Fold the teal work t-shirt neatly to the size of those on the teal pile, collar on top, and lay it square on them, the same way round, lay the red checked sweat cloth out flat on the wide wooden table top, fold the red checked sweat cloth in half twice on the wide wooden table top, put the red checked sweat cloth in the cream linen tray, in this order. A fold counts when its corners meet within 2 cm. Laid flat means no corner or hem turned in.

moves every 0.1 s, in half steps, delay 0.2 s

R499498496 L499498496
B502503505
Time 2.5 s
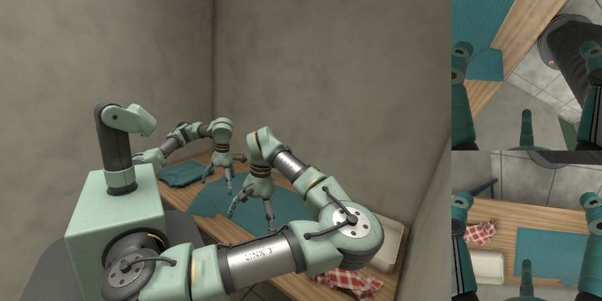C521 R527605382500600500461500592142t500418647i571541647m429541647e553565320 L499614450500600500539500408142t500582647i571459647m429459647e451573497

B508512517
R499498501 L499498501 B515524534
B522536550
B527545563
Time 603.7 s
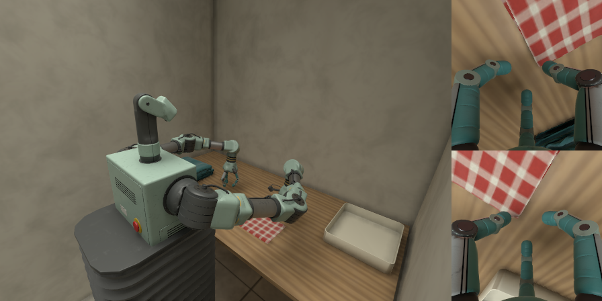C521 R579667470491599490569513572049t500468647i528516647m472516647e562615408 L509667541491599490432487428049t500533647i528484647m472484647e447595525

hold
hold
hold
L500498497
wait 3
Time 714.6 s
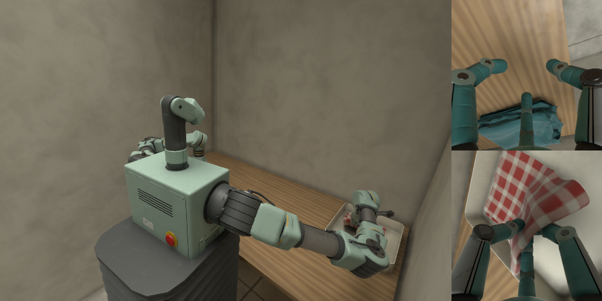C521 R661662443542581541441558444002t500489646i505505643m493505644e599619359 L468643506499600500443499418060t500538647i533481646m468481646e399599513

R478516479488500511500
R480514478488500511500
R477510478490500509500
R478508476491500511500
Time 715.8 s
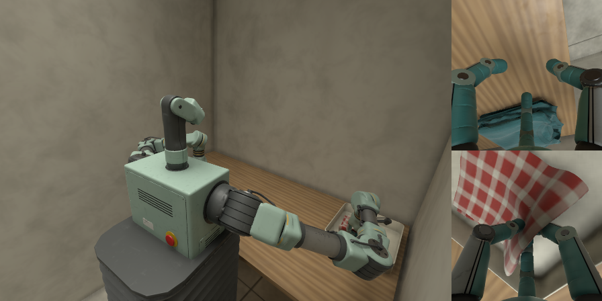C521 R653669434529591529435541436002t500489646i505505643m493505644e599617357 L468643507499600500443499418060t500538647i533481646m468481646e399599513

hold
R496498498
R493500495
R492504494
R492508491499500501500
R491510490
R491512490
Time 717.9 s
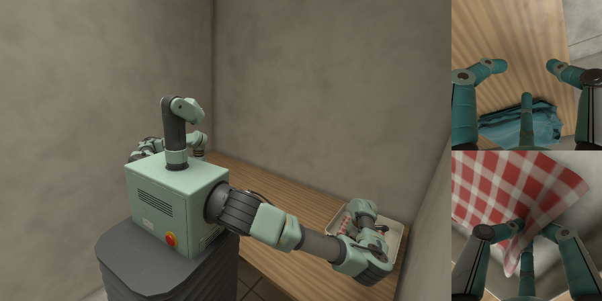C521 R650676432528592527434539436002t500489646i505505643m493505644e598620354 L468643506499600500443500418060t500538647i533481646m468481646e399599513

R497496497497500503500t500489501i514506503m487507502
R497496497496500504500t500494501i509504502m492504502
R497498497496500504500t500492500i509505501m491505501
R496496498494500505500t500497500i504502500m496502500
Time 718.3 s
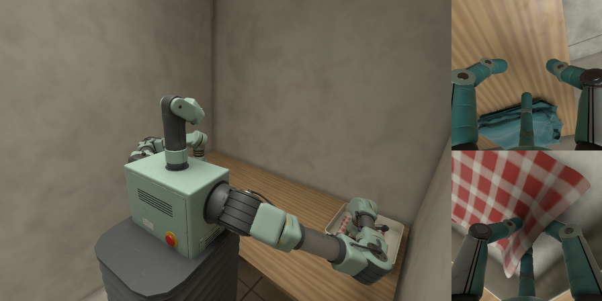C521 R650676432527593526434537435016t500483647i513508646m487508646e598620355 L468643506499600500443499418060t500538647i533481646m468481646e399599513

R496496498494500505500t500494500i505503500m494503500
R496496498494500505500m497502500
R497496497494500505500t500494500i505503500m495503500
R497496497496500504500t500497500
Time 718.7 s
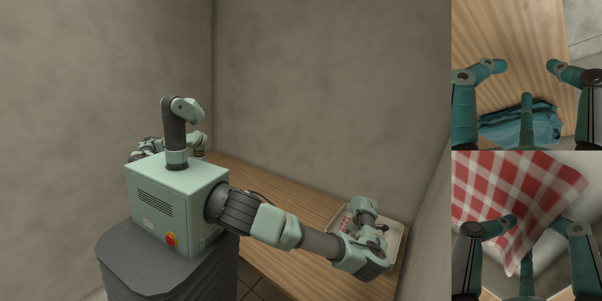C521 R650676432524594523433533434033t500476647i521512647m479512646e599619357 L468643506499600500443500418060t500538647i533481646m468481646e399599513

R497496497496500504500t500495500i505503500m495503500
R496496498496500504500
R496496498494500505500t500494500i505503500m495503500
R496496498494500505500t500496500i503502500m497502500
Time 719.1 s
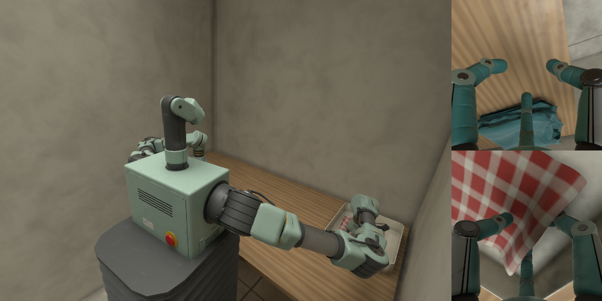C521 R650676431521596521432529433044t500470647i526515647m474515646e599619359 L468643506499600500443499418060t500538647i533481646m468481646e399599513

R497496497494500505500t500495500i505503500m495503500
R497496497494500505500i503502500
R497496497494500505500t500495500i505503500m495503500
R497498497494500505500i503502500
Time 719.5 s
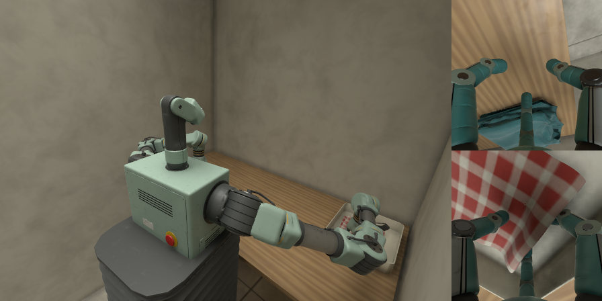C521 R649676431518597517431525432056t500464647i531518647m469518647e599618362 L468643506499600500443500418060t500538647i533481646m468481646e399599513

R496496498496500504500t500495500i505503500m495503500
R496496498496500504500i503502500m497502500
R496496498496500504500t500495500i505503500m495503500
R497496497496500504500m497502500
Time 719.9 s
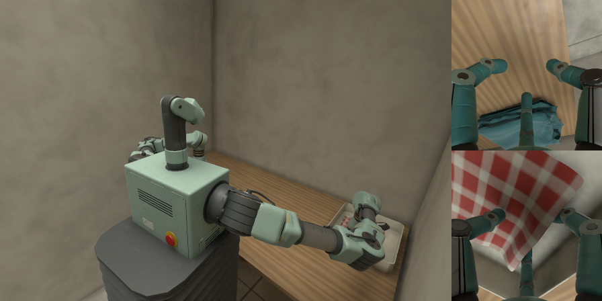C521 R649676431515598514430520432066t500459647i536521647m464521647e599618364 L468643506499600500443500418060t500538647i533481646m468481646e399599513

R497496497496500504500t500495500i505503500m495503500
Ri503502500m497502500
R497496500497500503500t500494500i505503500m495503500
Rt500496500
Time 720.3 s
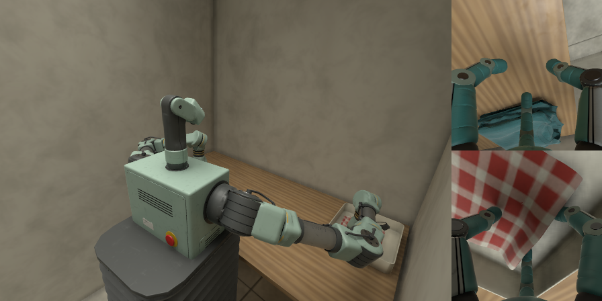C521 R649676430512599512430517431077t500454647i540523647m460523647e599617366 L468643506499600500443500418060t500538647i533481646m468481646e399599513

hold
hold
hold
R497498497499500501500t500497500i502501500m498501500
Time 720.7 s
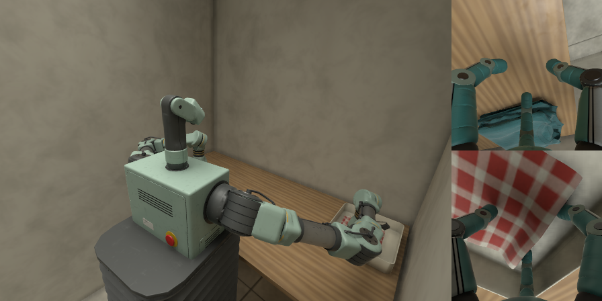C521 R649676430511599511429515431088t500448647i545526647m455526647e599617368 L468643506499600500443499418060t500538647i533481646m468481646e399599513

R496498496497500503500t500496500i504502500m496502500
R496498496494500505500t500495500i504502500m496502500
R493496495494500505500i503502500m497502500
R493496495494500505500t500496500i504502500m496502500
R495496494494500505500t500497500
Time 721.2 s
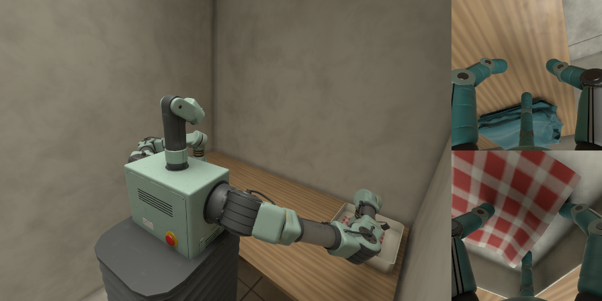C521 R648676430509599509429512431096t500444647i548528647m452528647e599617369 L468643506499600500443500418060t500538647i533481646m468481646e399599513

R495498494494500505500t500496500i504502500m496502500
R496496496494500505500
R494492497t500496500i504502500m496502500
R496482498i502501500
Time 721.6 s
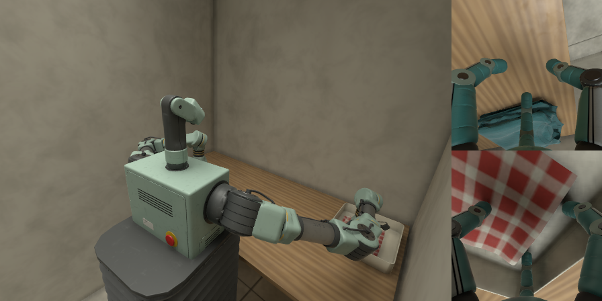C521 R648676429505600505429508430105t500440647i552530647m448530647e599616371 L468643506499600500443500418060t500538647i533481646m468481646e399599513

R497472497t500496500i503502500m497502500
R499462499501500499500
R499454499506500495500t500497500i503502500m497502500
R497446500512500489500t500497500i503502500
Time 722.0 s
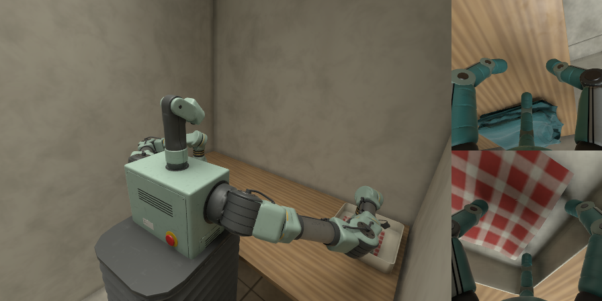C521 R647674429504600504429506430113t500435647i555532647m444532647e600615372 L468643507499600500443499418060t500538647i533481646m468481646e399599513

R497440500516500485500t500497500i503502500m497502500
R499438499519500482500t500497500i503502500m497502500
R499440499519502482500t500497500i503502500m497502500
R500440503521502481500t500497500i503502500m497502500
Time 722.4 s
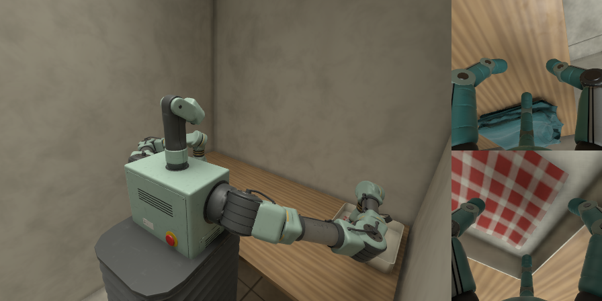C521 R648665429511599510429515431120t500432647i559534647m441534647e601613366 L468643506499600500443499418060t500538647i533481646m468481646e399599513

R501442507519502482500t500497500i503502500m497502500
R504444510518500481500t500497500i503502500m497502500
R509444513516500482500t500497500i503501500m497501500
R511446517516500482500t500497500i503501500m497501500
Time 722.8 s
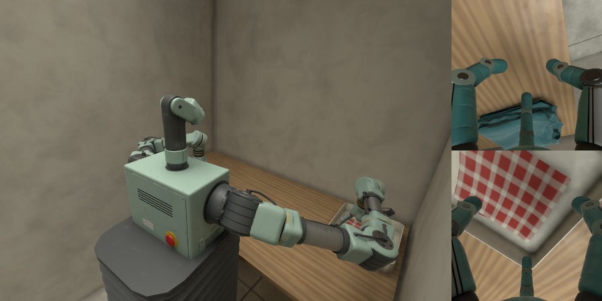C521 R648656430522595521431530434129t500428647i563536647m437536647e601610358 L468643506499600500443500418060t500538647i533481646m468481646e399599513

R513448520518502484500t500497500m498501500
R516450523518500484500t500497500i503502500m497502500
R519452526516500485500
R520454528516500485500t500497500i503502500m497502500
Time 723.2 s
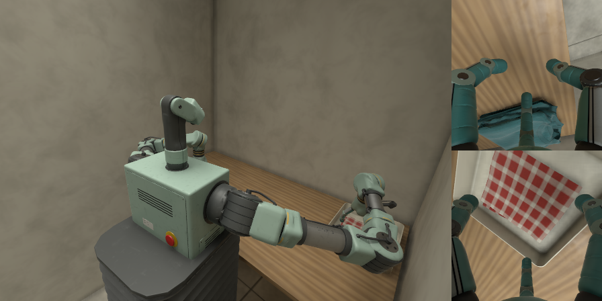C521 R651647434531590530435543438137t500423647i566538647m434538647e601609355 L468643506499600500443499418060t500538647i533481646m468481646e399599513

R517458528515500486500
R516464523512502486500t500497500i502501500m498501500
R512472519507500490500t500498500
R507478513507500493500
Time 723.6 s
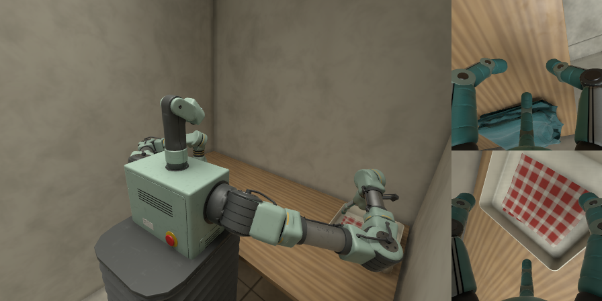C521 R655640438538584537439554442142t500420647i570540647m430540647e602608355 L468643506499600500443499418060t500538647i533481646m468481646e399599513

R504486507504500496500
hold
hold
hold
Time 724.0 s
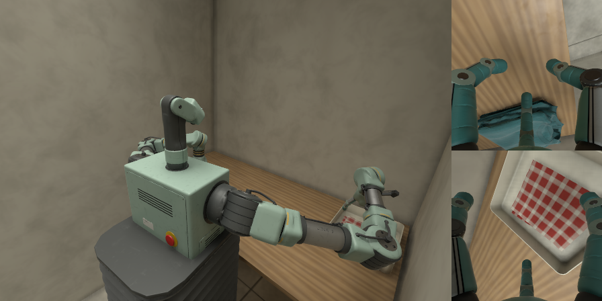C521 R657637441542582540441558444142t500418647i571541647m429541647e602608356 L468643506499600500443499418060t500538647i533481646m468481646e399599513

R501496504503502500500
R505496512506506503500
R510498523510510505500
R517498533514512506500
R521502543518516508500
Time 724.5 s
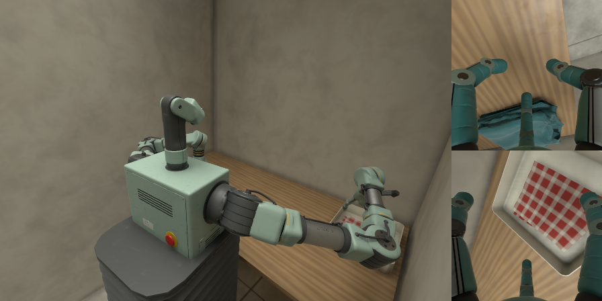C521 R658637442542581541439559446142t500418647i571541647m429541647e602608357 L468643506499600500443500418060t500538647i533481646m468481646e399599513

R523502549522518509500
R525506553524522511500
R525508553526522511500
R525510551526522511500
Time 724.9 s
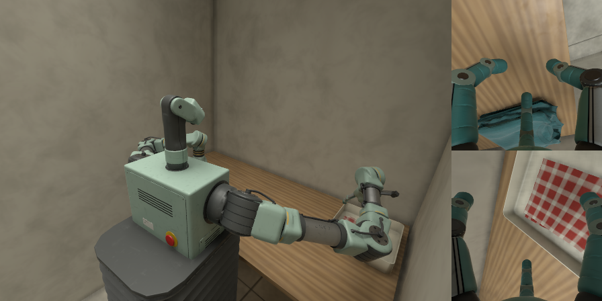C521 R662637450542579545432560458142t500418647i571541647m429541647e602610364 L468643507499600500443499418060t500538647i533481646m468481646e399599513

R523512546525522510500
R522514545525522510500
R519516545525522510500
R518520543526522511500
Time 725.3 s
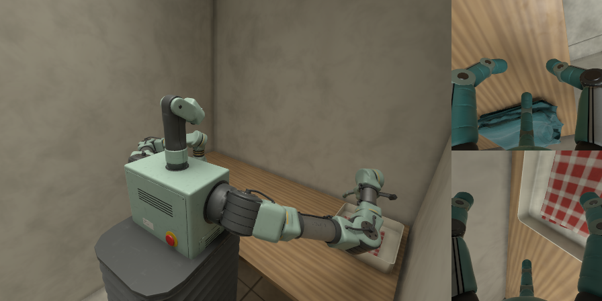C521 R666640458543574551424560477142t500418647i571541647m429541647e601612372 L468643506499600500443499418060t500538647i533481646m468481646e399599513

R515522540526524511500
R515526537526524511500
R515528535525524510500
R513530532525522510500
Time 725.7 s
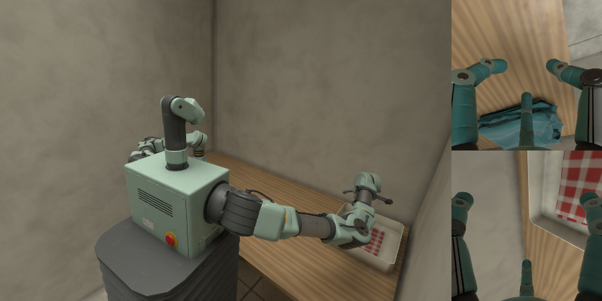C521 R670643466546569556418557496142t500418647i571541647m429541647e599615379 L468643507499600500443500418060t500538647i533481646m468481646e399599513

R510532532525522510500
R507534529526522511500
R506536527525522510500
R506532522524520508500
